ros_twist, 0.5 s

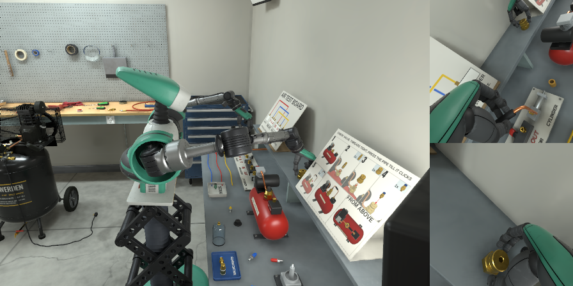R 654 -28 234, -1 0 -100, 98 18 -1, 49, tips 15 15 125, 24 79 126, 6 78 125, -10 40 65, -21 39 57. L 443 351 302, 1 0 -100, -87 50 -1, 8, tips 16 -35 124, 24 -58 125, 6 -58 125, -10 -43 56, -22 -42 51. Base. Camera 184 -1119 818, 6 93 -37, 100 -6 0

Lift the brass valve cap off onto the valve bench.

right_twist: {linear: {x: -0.004, y: -0.001, z: 0.021}, angular: {x: 0.00, y: 0.00, z: 0.00}}
right_gripper: {position: 0.047}
right_thumb: {thumb_x: 0.000, thumb_y: 0.000, thumb_z: 0.000}
right_index: {index_x: 0.000, index_y: 0.000, index_z: 0.000}
right_middle: {middle_x: 0.000, middle_y: 0.000, middle_z: 0.000}
right_ring: {ring_x: 0.000, ring_y: 0.000, ring_z: 0.000}
right_little: {little_x: 0.000, little_y: 0.000, little_z: 0.003}
left_twist: {linear: {x: 0.000, y: 0.000, z: 0.000}, angular: {x: 0.00, y: 0.00, z: 0.00}}
left_gripper: {position: 0.000}
left_thumb: {thumb_x: 0.000, thumb_y: 0.000, thumb_z: 0.000}
left_index: {index_x: 0.000, index_y: 0.000, index_z: 0.000}
left_middle: {middle_x: 0.000, middle_y: 0.000, middle_z: 0.000}
left_ring: {ring_x: 0.000, ring_y: 0.000, ring_z: 0.000}
left_little: {little_x: 0.000, little_y: 0.000, little_z: 0.000}
cmd_vel: {linear: {x: 0.000, y: 0.000}, angular: {z: 0.000}}
